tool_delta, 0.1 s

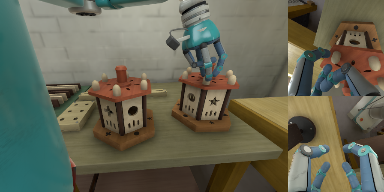R 429 20 -116, 0 100 -1, -58 1 82, 39, tips 0 -26 123, 26 0 123, 0 26 123, -26 0 123. L 167 80 305, 33 94 -10, -91 34 23, 0, tips 0 -23 85, 23 0 123, 0 -20 123, -23 0 123. Base. Head 52 24. Camera 255, -1 42 91, 100 2 0

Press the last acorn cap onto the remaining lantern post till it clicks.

R499499500500500500499t500500500i499500500m500500500r500500500 L501495491483499500500t500500500i500500501m500500500r500500500 B500500500
